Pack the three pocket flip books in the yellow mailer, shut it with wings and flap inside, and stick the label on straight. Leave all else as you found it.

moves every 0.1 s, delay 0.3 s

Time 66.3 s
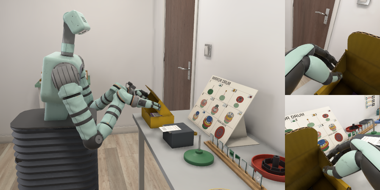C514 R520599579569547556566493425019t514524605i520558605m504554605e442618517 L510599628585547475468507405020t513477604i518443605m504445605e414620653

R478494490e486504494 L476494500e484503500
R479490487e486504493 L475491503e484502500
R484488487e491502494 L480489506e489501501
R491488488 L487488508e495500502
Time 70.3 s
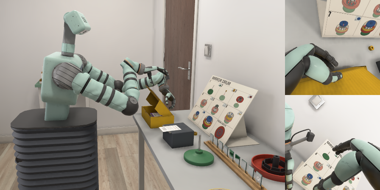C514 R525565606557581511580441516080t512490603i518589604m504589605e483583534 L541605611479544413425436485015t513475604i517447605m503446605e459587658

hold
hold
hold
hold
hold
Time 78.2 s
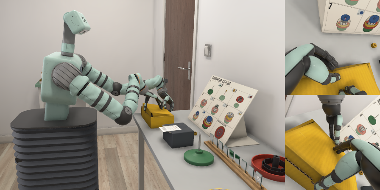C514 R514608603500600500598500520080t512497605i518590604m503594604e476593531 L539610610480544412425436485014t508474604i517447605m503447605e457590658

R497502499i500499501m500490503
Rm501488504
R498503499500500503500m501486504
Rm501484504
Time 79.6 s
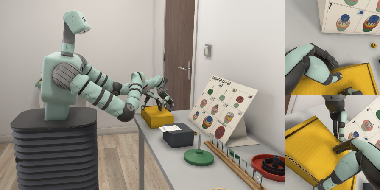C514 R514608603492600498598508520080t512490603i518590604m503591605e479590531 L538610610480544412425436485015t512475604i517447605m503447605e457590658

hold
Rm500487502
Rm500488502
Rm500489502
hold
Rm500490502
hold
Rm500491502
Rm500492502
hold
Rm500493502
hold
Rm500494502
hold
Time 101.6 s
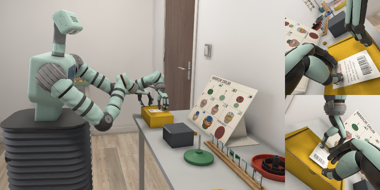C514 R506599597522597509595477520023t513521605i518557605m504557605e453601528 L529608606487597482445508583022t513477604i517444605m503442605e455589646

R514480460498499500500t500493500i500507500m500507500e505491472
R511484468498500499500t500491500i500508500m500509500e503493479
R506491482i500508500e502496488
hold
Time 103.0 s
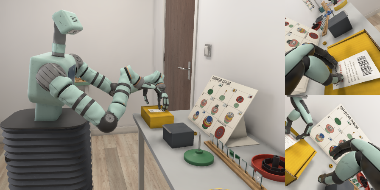C514 R514587571524597506594476523050t512508605i518571605m504571605e461593506 L529608606487597482445508583022t513478605i517444605m504443605e455589646

L499499500t499501500m500501501
L497494500501500499500
L488492497506499495500m500501500
L478493494510499491500t501499500m500500499
L480499494508500492500
L487505496505500495500
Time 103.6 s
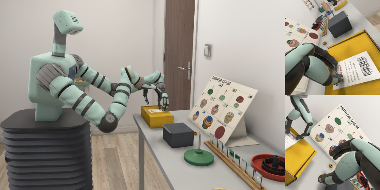C514 R515587571524597506594476523050t512508605i518571605m504571605e461593506 L529608606487598483445508583023t512479604i517444605m503444606e455589646

L494508498
L498507499
hold
L499502500
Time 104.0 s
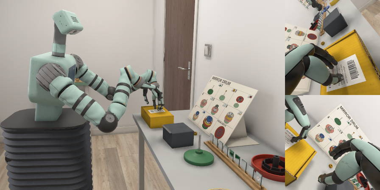C514 R514586571524597506594476523050t512508605i518571605m504571605e461593506 L522608604499600495444504583022t513478604i517444605m503444605e449596648

L500497500
L498493500
L489490498498500501500e497503499
L480492495497500502500
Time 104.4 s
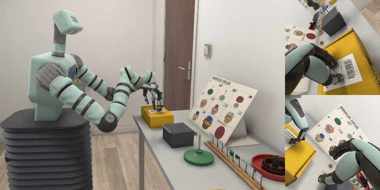C514 R514587571524597506594476523050t512508605i518571605m504571605e461593506 L521609604499600495445504583022t512478604i517444605m503444605e449597648

L481500495500500500500
L488506497502500499500
L494507499502500499500
L498506500
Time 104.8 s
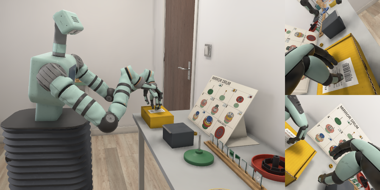C514 R515587571524597506594476523050t512508605i518571605m504571605e461593506 L517606603497600493444505583022t513478604i517444605m503444605e447598648

L499504500
hold
hold
hold
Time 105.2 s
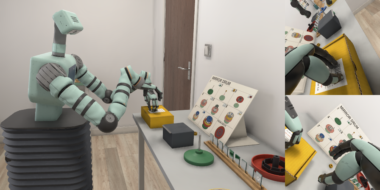C514 R514587571524597506594476523050t512508605i518571605m504571605e461593506 L514609602499600495444504583022t513478604i517444605m503444605e444601649

L499486502499499500500
L497471505499497500500t500504501i500497500m500496501
L491468515500491499500t500504500i500496500
L486471526500486498500t500503500i500497500m500497500e494499519
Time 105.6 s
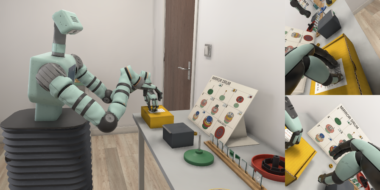C514 R514587571524597506594476523050t512508605i518571605m504571605e461593506 L514609603499600495444503583021t513478604i517444605m503444605e444601649

L483475531499484498500t500506500i500494500m500495500e490501521
L483478532499483498500t500501500i500498500m500499500e489499523
L484479532500483498500t500506500i500494500m500494500e490497524
L485479531500483499500t500501500i500499500m500499500e491494525
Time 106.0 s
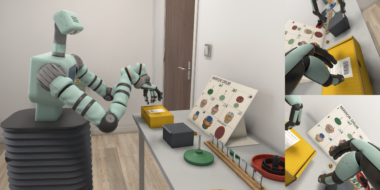C514 R514587571524597506594476523050t512508605i518571605m504571605e461593506 L510596611502600495432506573028t513481605i518440605m503440605e445599655

L486480528500484499500t500507500i500494500m500493500e492493523
L487483524500486499500t500507500i500494500m500494500
L492490514500492500500i500494500m500494500
L497496504
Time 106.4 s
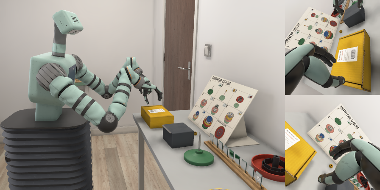C514 R515587571524597506594476523050t512508605i518571605m504571605e461593506 L503586626507600495414509550038t512486605i518435605m503435606e439597669

hold
hold
hold
hold
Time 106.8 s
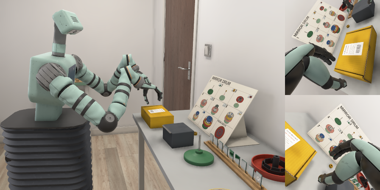C514 R514587571524597506594476523050t512508605i518571605m504571605e461593506 L501584630508600495411509544049t512492605i518430605m503430605e437595673

hold
hold
hold
hold
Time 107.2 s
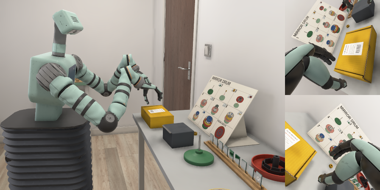C514 R514587571524597506594476523050t512508605i518571605m504571605e461593506 L501584630507600496411509544050t512492605i518430605m503430605e437595673

hold
hold
hold
hold
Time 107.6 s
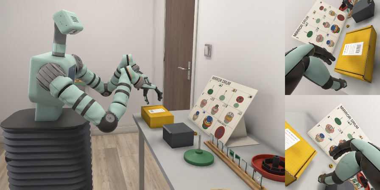C514 R514587571524597506594476523050t512508605i518571605m504571605e461593506 L501584630507600496411509544050t512492605i518430605m503430605e437595673

done
